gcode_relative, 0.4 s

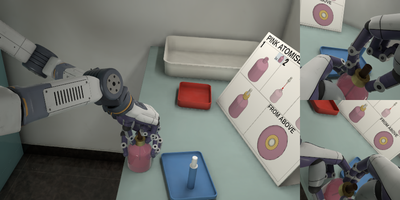R 664 15 894, 0 -1 -100, 85 52 0, 22, tips 15 26 124, 24 64 126, 7 63 126, -10 40 61, -21 40 55. L 664 15 848, 12 -87 -47, -99 -13 0, 58, tips 15 -9 124, 24 -82 126, 6 -83 125, -10 -43 56, -22 -42 51. Camera 729 -658 1449, -5 84 -54, 100 9 4

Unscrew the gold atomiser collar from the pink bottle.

T1 G91 G1 X0.1 Y-0.9 Z-0.5 A0.0 B-0.1 C-35.9 S37.6
T1 M100 (thumb) -0.4 -6.2 0.1
T1 M100 (index) -0.2 11.5 -0.8
T1 M100 (middle) -0.2 10.1 -0.4
T1 M100 (ring) 0.1 -0.1 1.4
T1 M100 (little) -0.3 0.0 1.9
T2 G91 G1 X0.0 Y0.0 Z0.0 A0.0 B0.0 C0.0 S43.1
